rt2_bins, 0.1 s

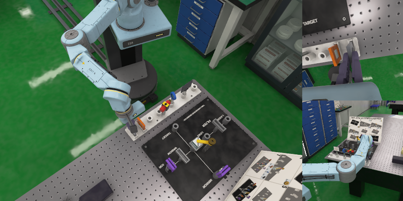R 686 -231 68, 33 9 -94, 26 -97 0, 7. Camera 1010 -309 860, -44 22 -87, 40 92 3

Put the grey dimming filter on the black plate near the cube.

0 132 140 138 128 128 128 255
